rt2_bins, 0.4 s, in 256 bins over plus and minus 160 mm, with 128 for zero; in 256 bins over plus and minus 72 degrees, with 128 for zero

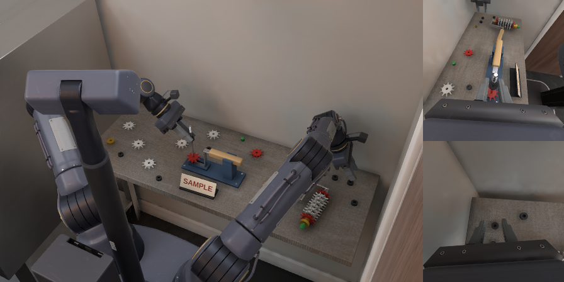R 660 -393 56, 8 -49 -87, -99 -16 0, 36. L 510 136 143, 6 -73 -69, -100 -9 1, 20. Base. Camera -430 -478 1192, 63 36 -69, 46 -89 -4

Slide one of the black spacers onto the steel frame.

0 128 128 128 128 128 128 171 128 126 80 134 128 128 255 128 128 128
